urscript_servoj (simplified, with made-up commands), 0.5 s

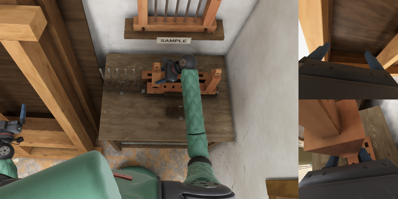R joints 10 12 -5 102 56 -100 -71, 679 -160 201, 0 67 -75, 100 0 0, 56. L joints -37 8 31 128 72 -17 133, 453 535 304, 99 11 -7, -11 99 0, 110. Torso joints 945. Base. Camera 141 -118 1271, 35 0 -94, 2 -100 0
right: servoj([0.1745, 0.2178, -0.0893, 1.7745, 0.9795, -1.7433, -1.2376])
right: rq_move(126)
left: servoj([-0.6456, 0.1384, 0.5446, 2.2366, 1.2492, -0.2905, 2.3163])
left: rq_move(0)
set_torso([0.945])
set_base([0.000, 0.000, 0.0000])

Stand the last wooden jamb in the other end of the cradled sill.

right: servoj([0.1673, 0.2171, -0.0927, 1.7455, 0.9808, -1.7178, -1.2631])
right: rq_move(149)
set_base([0.000, 0.000, 0.0002])
